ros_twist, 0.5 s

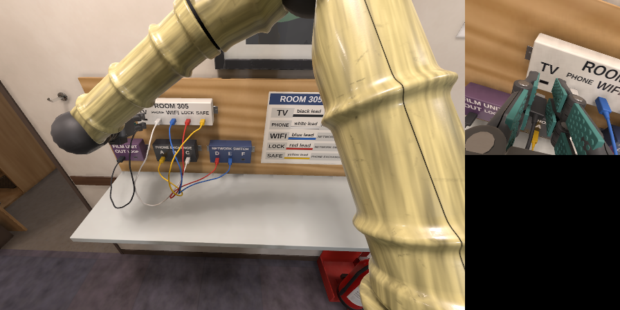R 717 228 311, 93 -11 -34, -12 -99 0, 21. Head -7 36. Camera 137 -12 573, 80 -10 -59, -13 -99 0

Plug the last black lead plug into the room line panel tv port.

twist: {linear: {x: 0.047, y: -0.010, z: 0.011}, angular: {x: 0.00, y: 0.00, z: 0.03}}
gripper: {position: 0.000}
head: {pan: 0.00, tilt: 0.00}
